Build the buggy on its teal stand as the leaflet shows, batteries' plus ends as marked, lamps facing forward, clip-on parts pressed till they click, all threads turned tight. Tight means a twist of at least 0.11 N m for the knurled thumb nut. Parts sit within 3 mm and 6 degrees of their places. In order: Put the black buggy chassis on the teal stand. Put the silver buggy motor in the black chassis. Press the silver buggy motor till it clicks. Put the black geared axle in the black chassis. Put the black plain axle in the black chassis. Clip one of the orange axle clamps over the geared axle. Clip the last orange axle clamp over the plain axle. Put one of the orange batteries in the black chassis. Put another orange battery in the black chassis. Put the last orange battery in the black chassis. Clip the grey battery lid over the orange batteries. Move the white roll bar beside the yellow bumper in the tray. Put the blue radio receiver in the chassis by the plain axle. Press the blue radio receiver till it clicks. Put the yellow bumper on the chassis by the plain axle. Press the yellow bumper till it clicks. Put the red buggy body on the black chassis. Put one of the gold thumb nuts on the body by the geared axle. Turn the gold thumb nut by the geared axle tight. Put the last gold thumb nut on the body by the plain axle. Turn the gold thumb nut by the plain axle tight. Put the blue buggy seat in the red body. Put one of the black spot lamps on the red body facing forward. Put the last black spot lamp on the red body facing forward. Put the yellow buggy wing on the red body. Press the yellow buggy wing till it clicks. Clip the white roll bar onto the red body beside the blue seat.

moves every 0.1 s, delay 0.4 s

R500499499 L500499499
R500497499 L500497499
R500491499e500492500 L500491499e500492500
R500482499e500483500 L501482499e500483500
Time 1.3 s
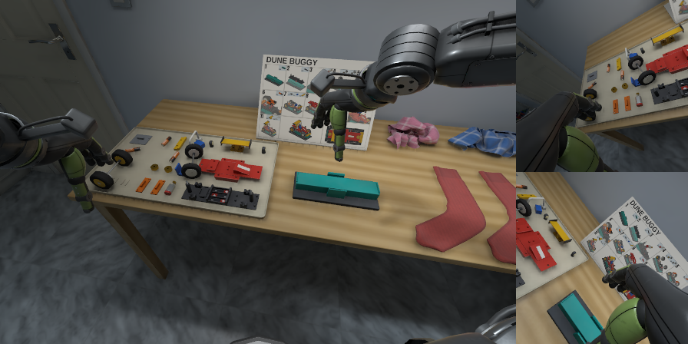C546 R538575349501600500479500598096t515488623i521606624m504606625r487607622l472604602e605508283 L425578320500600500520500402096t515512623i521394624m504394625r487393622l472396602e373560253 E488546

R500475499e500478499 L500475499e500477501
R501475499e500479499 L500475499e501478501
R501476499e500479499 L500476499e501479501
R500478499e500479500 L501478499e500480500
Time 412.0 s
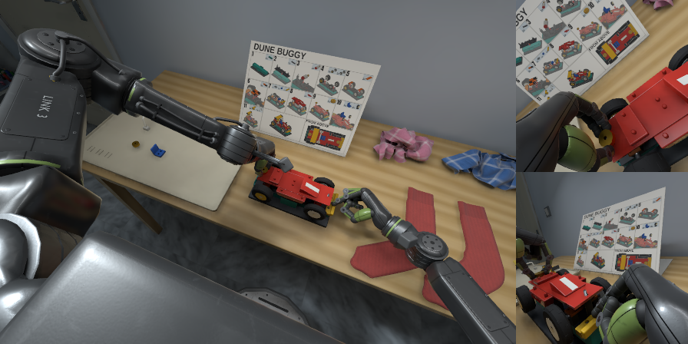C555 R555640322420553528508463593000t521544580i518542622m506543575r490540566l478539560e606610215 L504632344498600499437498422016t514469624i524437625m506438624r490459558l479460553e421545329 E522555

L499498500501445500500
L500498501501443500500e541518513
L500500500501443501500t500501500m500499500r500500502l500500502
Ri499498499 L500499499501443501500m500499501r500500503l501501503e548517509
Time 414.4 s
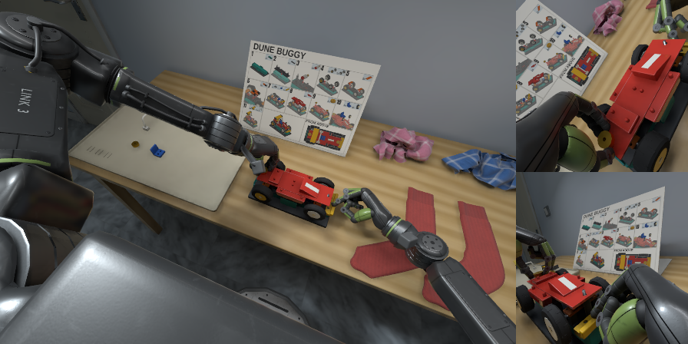C555 R555640322419552528508463593000t521544580i518541621m506543575r490540566l478539560e606610215 L504632344498600499439498421022t511472624i523435625m507436624r491460560l478460554e422547329 E522555

L500498499501442501500t502499500i500500501m500499502r500500504l501501505
L500498499501443501500t502495499i500499500m500499501r500500506e541517503
L499498499500444501500t502489498i500502500m500502500r499500503l501500503
L500498499500475501500t502485496i500505498m499505498r499499498l500499498
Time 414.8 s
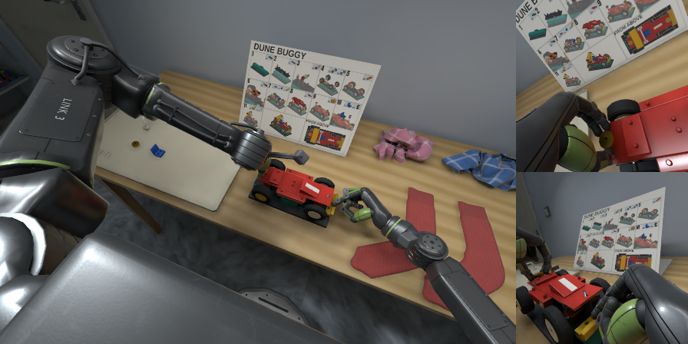C555 R555640322419552528508463593000t521544580i518541621m506543575r490540566l478539560e606609215 L504632344500600498517498401022t513473624i523436625m507436624r491460560l478460554e438554334 E522555

L500498500501520501500t502485496r500500497l501500497e492493500
L499498502501547500500i499505499m500504499r500500497l501500498
Ri501494497 L499498502501554500500t502487497i499505499r500500497l501499498e464478499
L500498501501556500500l500500498
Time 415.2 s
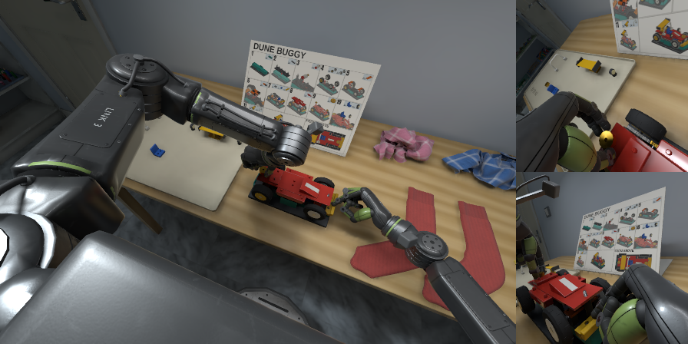C555 R554640322419552528508463593000t521544580i518541621m506543575r490540566l478539560e606609215 L504631343500600498573498432018t514470624i523436625m506438624r490460564l479461557e450560334 E522555

L501499500500556500500m500502499r500499497l500500498
Ri501494497 L502499500500556500500t501488497r500499497l500500498e455483489
L502499500500556499500t501491497i500503499m500501499l500499498
Ri501493497 L502500499500556499500t501491498i500504499e469480488
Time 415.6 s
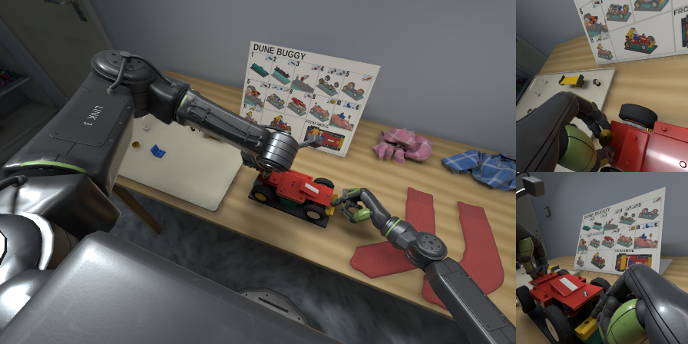C555 R555640322420553528508463593000t521544580i519541622m506543575r490540566l478539560e606609215 L504631344499600499508499400016t514469624i523437625m506439624r490459560l479460554e437553334 E522555

Ri502493497 L502500497500555499500t502492498r500499499l500499499
L503500498500539499500t502490497i499505499l500499499
Ri502494497 L503499498500517499500m500503499
Ri501495497 L502499498t502489497r499499499
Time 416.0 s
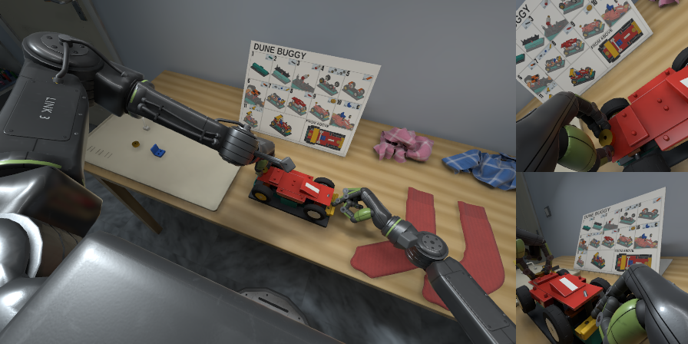C555 R555640322420553528508463593000t521544580i519540621m506543575r490540566l478539560e606610215 L504632344499600499440499420016t514469624i523436625m506439624r490459557l479460552e421546329 E522555

L502499498500501500500t502488497
Ri500498499 Li500505498
Ri498500500 Li500506499
Lt501495499i500502500m500501500
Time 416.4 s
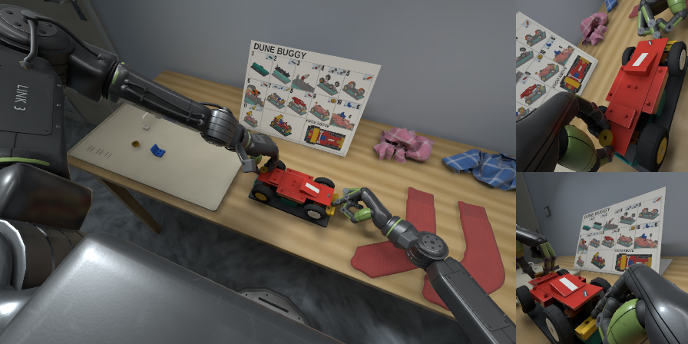C555 R555640322419553528508463593000t521543580i519540622m506543575r490540566l478539560e606609215 L504632344499600501411499454017t514469624i523437625m506439624r490458557l478459551e420540328 E522555

Ri499500499 L502499498500501500500t500501500i500499500m500499500
Ri498500499 L502499497499487501500t500503500i499497500m500497500
Ri498500500 L501500498499466501500
L500499499500451500500
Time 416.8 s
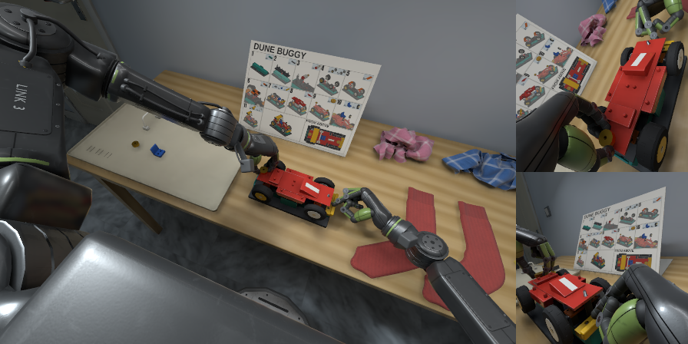C555 R555640322420553528508463593000t521544580i518541622m506543575r490540566l478539560e606609215 L504632344499600501411500455016t514469624i524437625m506439624r490457556l478459551e420540328 E522555

Ri499499500 L499499500501445500500i500498500
Ri499499499 L500499500501443500500e537520513
Ri498499499 L500499500501442500500i500499500
Ri498500499 L500499500501442501500t500501500r500500501e551514511
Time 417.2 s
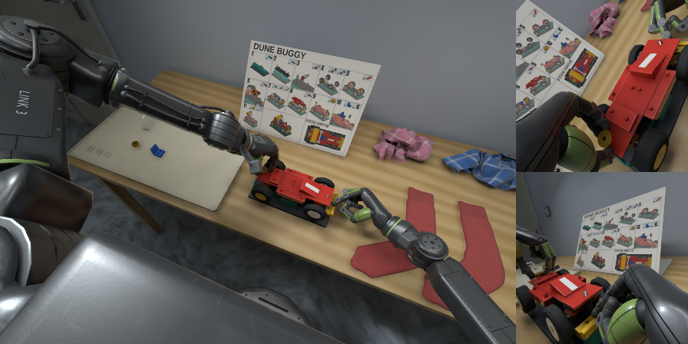C555 R555640322419553527507463593000t521544580i518542622m506543575r490540566l478539560e606609215 L504632344499600499428498430022t513472624i523435625m506435624r490457556l478459551e420549329 E522555

L500499499500442501500i500501500l500501501e549512508
L500499498501455501500t501500500r500501501
L500499498501477501500
Ri498500500
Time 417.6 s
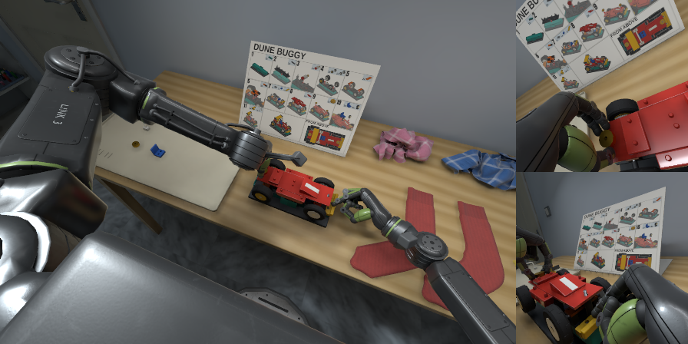C555 R555640322419552527508463593000t521544580i518542622m506543575r490540566l478539560e606610215 L504632344500600499513499401023t513473624i523434625m506435624r490457556l478459551e436557334 E522555

Ri498499500 Lt501500500m500499500r500500501l501500501
hold
Ri499497499
Ri500496498
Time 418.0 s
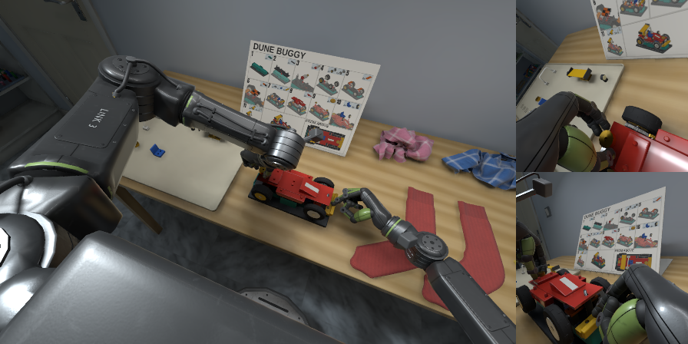C555 R555640322419552527507463593000t521544580i518543622m506543575r490540566l478539560e606609215 L504632344500600499552499414023t514473624i523434625m506435624r490458557l478460552e445559335 E522555

L501499500
Ri500496498 Lt501499500
hold
hold
Ri500496498 L501499500t501500500i501503500m500503501r500502508l501501507
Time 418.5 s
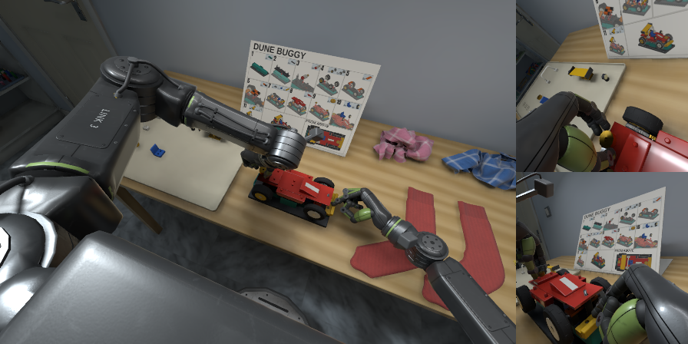C555 R555640322419552527508463593000t521544580i518542622m506543575r490540566l478539560e606609215 L504632344500600499552500414024t514473624i523434625m506434624r490458558l478460553e446559335 E522555

L501499500500501500500
Lm500503501
L500499500500505500500t501497500i500499500m500499500
Ri501495498 L501500500500524500500t501489498i499502500m500502499r500499499l500500499e484489500
L501500500500543500500t502481495i499506498m499506497r500500497l500500497
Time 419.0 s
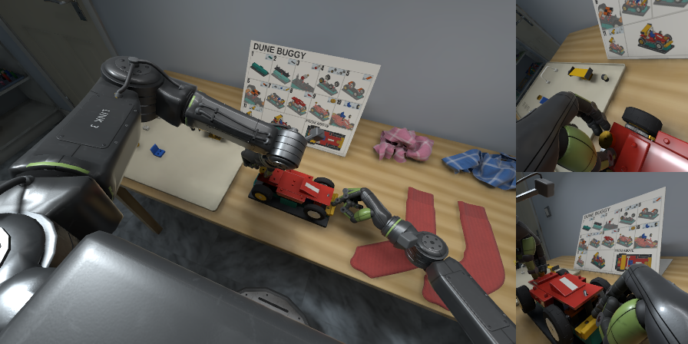C555 R555640322419552528508463593000t521544580i518542622m506543575r490540566l478539560e606609215 L504631344500600499551499414022t514474624i523436625m506436625r490460564l479461558e446559334 E522555

L500500499500552500500t503476492i499509497m499509496e460485494
L500500500500555500500t501478492r500500497l501500497
L500500500500556499500t500478492i499509497m500511496r500500497e456484489
Ri500496498 L500500500500555499500m500510496l501499498
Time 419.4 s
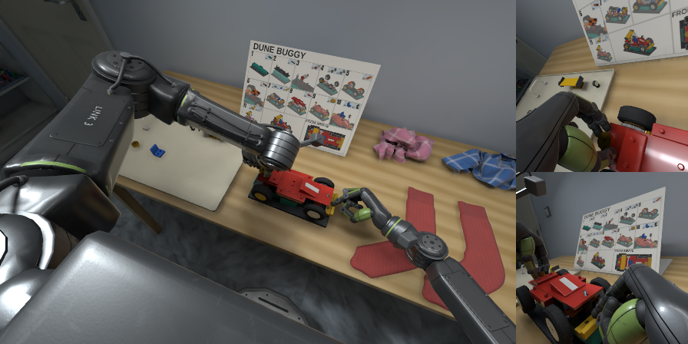C555 R555640322419552528508463593000t521544580i518542622m506543575r490540566l478539560e606609215 L505631344499600499520499402018t516471624i523438625m506437625r490460565l479461558e439556334 E522555

L501500500500555500500t498479493r500500497l500500498e473479489
Ri500497498 L502501499500552499500t497479493l500500498e493471495
L501500500500533499500
Lt495480493r500499497l500499498
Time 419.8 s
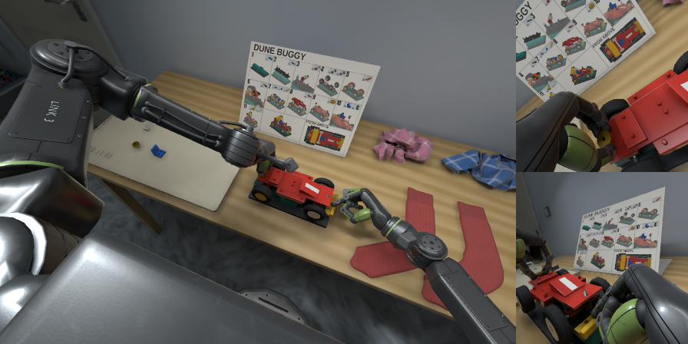C555 R555640322419552528508463593000t521544580i518541622m506543575r490540566l478539560e606609215 L505632344498600499443499418015t518469624i524439624m505438624r490460561l479460555e422549330 E522555

L501500501500502499500t494482493i499506498m501508496l500499498
Lt493479492i499507498m501509496
Lr500499499l500499499
Lt494484495i499506498m500507497
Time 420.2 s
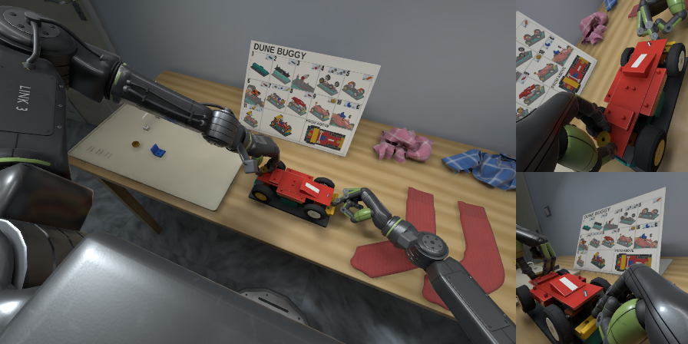C555 R555640322419552528508463593000t521544580i518541622m506543575r490540566l478539560e606609215 L505632344499600500411499454014t520468624i524440624m505439624r490460559l479460553e421540329 E522555

Ri500496498 L501499501501501500500t498495498i499502499m499503499
L501499501500499500500t500501500i500499500m499499500r500501500l500501501e496506499
L501500500500482501500t500503500i500497500m500497500
Ri501495498 L499499501500461501500
L499499501501448500500
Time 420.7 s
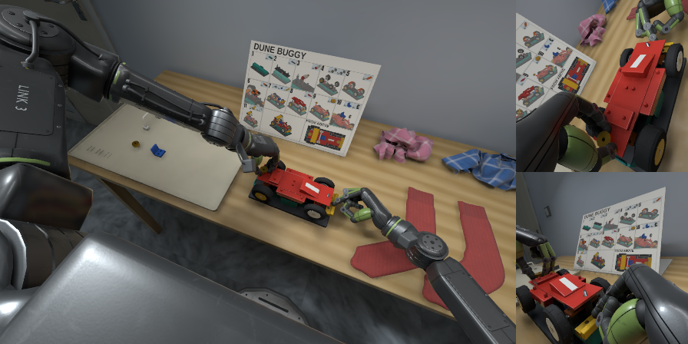C555 R555640322420553528508463593000t521544580i518542622m506543575r490540566l478539560e606609215 L505632344499600500411499455015t520469624i524439624m506439624r490459557l478459551e421540328 E522555

L500499501501444500500i500499500e528523511
L501499499501443500500
L501499499501443500500e547518512
Ri500496498 L500500499500443500500e549511510
